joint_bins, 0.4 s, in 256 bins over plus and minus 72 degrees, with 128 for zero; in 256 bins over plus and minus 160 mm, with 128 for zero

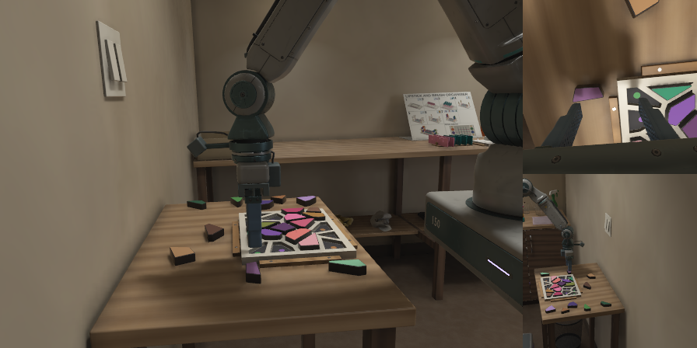R joints -18 31 -19 115 17 35 -16, 514 21 66, 1 0 -100, 6 -100 0, 70. Torso joints 496. Base. Camera 494 641 288, 1 -98 -20, -100 0 -3

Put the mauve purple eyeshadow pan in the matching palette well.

126 129 134 126 122 128 117 162 128 128 128 128
